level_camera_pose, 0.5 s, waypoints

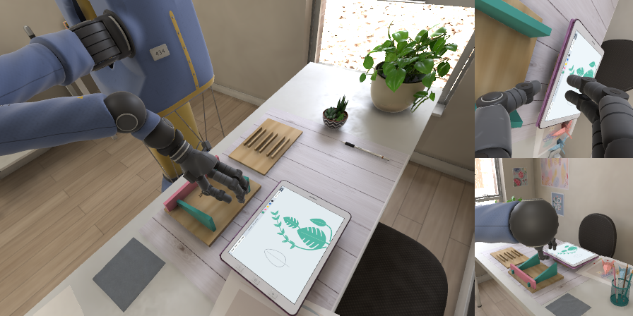R -83 581 407, 59 78 -21, 73 -63 -26, 42, tips 0 -33 176, 15 31 178, -15 31 178. Base. Camera 698, -9 72 68, 99 12 0
R479645352559578479573437474042t500500500i500500500m500500500 B500500500

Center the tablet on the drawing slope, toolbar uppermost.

R490649347554573457557431455042 B500500499
